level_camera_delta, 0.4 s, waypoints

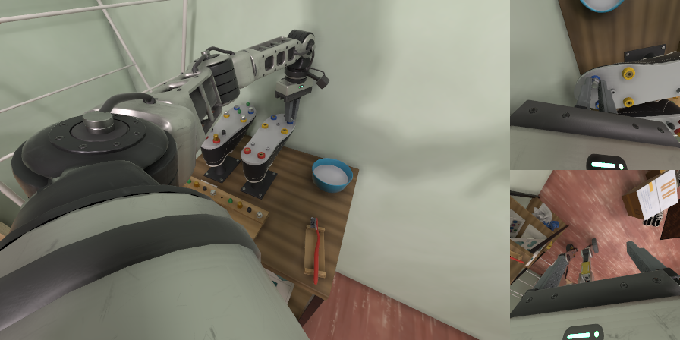R 431 267 -131, 0 100 0, 53 0 -85, 110. L 118 352 618, 0 100 0, -78 0 -62, 14. Base. Head 58 44. Camera 530, 0 70 72, 100 0 0

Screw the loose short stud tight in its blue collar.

R500500500 L500500500500512500487 B500500500
